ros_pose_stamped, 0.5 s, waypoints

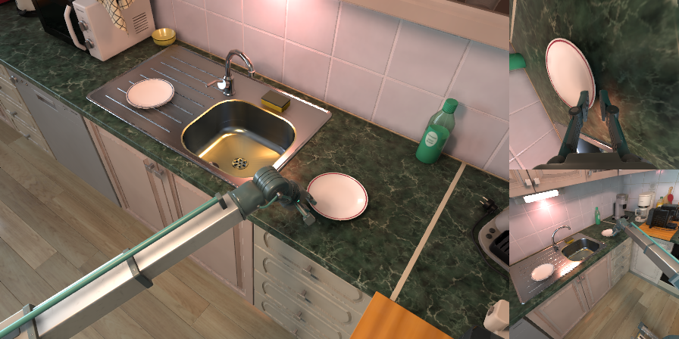R 1013 -386 44, 57 -23 -79, -73 30 -61, 18. Base. Camera 369 -672 959, 54 40 -74, 60 -80 0
pose: {position: {x: 1.0135, y: -0.3860, z: 0.0437}, orientation: {x: -0.529, y: 0.785, z: -0.266, w: 0.181}}
gripper: {position: 0.0180}
base: {forward: 0.0000, left: 0.0000, turn_left: 0.000}

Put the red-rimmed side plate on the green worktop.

pose: {position: {x: 0.9735, y: -0.3700, z: 0.1308}, orientation: {x: -0.532, y: 0.791, z: -0.247, w: 0.171}}
gripper: {position: 0.0851}
base: {forward: -0.0001, left: 0.0000, turn_left: 0.000}
